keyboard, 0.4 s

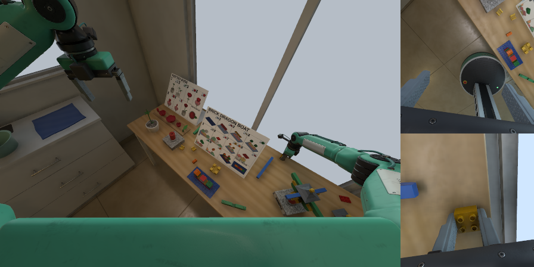R 572 811 463, 0 100 -1, 64 1 77, 31. L -286 249 357, 0 100 0, 100 0 0, 110. Base. Camera 827, 0 77 64, 100 0 0

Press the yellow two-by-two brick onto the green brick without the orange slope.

R> r10 x31
